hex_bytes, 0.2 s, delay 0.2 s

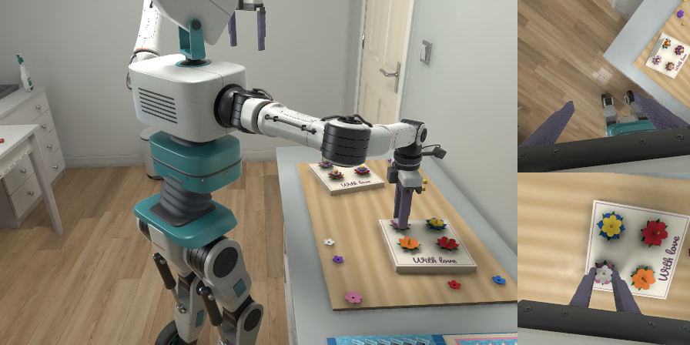R 371 659 957, 3 100 0, -4 0 -100, 34. L -51 279 1519, 0 100 0, 73 0 -69, 128. Base. Camera 1560, -2 46 89, 100 3 0

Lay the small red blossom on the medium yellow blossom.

8027FF7C4800800800AAF800800800800800800000800800800
